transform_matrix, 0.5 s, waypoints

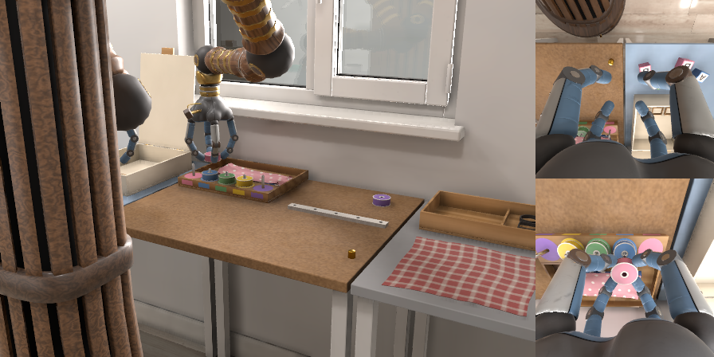R 664 158 104, 0 -1 -100, 70 71 -1, 44, tips 0 -32 178, 32 0 178, 0 32 178, -32 0 178. L 359 287 149, 0 0 -100, -71 70 0, 70, tips 0 45 179, 45 0 178, 0 -45 179, -45 0 179. Base. Camera -700 -824 560, 82 48 -30, 50 -87 0
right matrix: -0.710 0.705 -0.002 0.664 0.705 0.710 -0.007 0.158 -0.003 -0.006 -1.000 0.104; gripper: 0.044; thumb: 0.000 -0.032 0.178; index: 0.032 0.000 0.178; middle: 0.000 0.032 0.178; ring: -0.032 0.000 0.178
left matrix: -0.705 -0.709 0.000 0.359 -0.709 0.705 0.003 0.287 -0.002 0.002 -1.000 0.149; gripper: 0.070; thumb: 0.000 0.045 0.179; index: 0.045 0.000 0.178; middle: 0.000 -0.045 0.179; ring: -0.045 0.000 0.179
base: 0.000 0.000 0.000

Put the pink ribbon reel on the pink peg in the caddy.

right matrix: -0.710 0.704 0.001 0.648 0.704 0.710 -0.001 0.219 -0.001 0.000 -1.000 0.100; gripper: 0.030; thumb: 0.000 -0.022 0.174; index: 0.017 0.000 0.171; middle: 0.000 0.016 0.171; ring: -0.016 0.000 0.171
left matrix: -0.705 -0.709 0.000 0.359 -0.709 0.705 0.002 0.288 -0.001 0.001 -1.000 0.149; index: 0.044 0.000 0.178; middle: 0.000 -0.045 0.178
